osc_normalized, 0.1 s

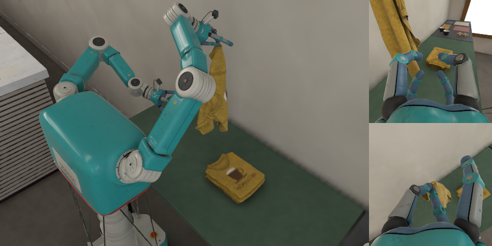R 530 -128 1366, 73 -25 -64, -68 -19 -70, 0, tips 0 -5 124, 75 0 122, 0 3 127, -75 0 122. L 400 -41 1077, 38 -90 -20, -60 -40 69, 44, tips 0 29 123, 29 0 123, 0 -29 123, -29 0 123. Base. Camera -302 -843 1929, 50 55 -67, 73 -68 -1

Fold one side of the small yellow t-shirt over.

[0.005, -0.010, -0.004, 0.000, 0.000, 0.000, 1.00, 0.000, 0.000, 0.000, 0.000, 0.000, 0.000, 0.000, 0.000, 0.000, 0.000, 0.000, 0.000, 0.014, -0.041, -0.024, 0.001, 0.014, 0.080, 0.29, 0.000, 0.000, 0.000, 0.000, 0.000, 0.000, 0.000, 0.000, 0.000, 0.000, 0.000, 0.000, 0.000, 0.000, 0.000]
